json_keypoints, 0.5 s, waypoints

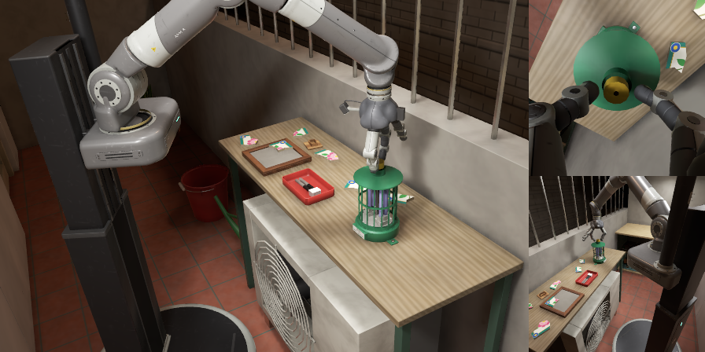R 709 -6 232, 0 -1 -100, 46 89 0, 42, tips 0 -34 176, 30 125 157, 0 32 178, -30 125 157. Base. Camera 517 -1191 883, -8 86 -50, 99 4 -10
{"arm": {"points": [708.1, -5.6, 352.2, 694.2, -33.9, 232.3, 722.9, 21.6, 232.1], "thumb": [0.0, -33.9, 175.9], "index": [30.3, 124.6, 156.8], "middle": [0.0, 31.8, 178.2], "ring": [-30.3, 124.9, 156.7]}, "base": [0.0, 0.0, 0.000]}

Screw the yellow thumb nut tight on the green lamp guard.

{"arm": {"points": [707.5, -6.0, 351.9, 722.4, -27.8, 232.0, 693.5, 14.9, 231.8], "thumb": [0.0, -26.5, 175.9], "index": [30.3, 123.6, 157.8], "middle": [0.0, 23.8, 178.2], "ring": [-30.3, 124.2, 157.1]}, "base": [0.5, 0.0, -0.001]}
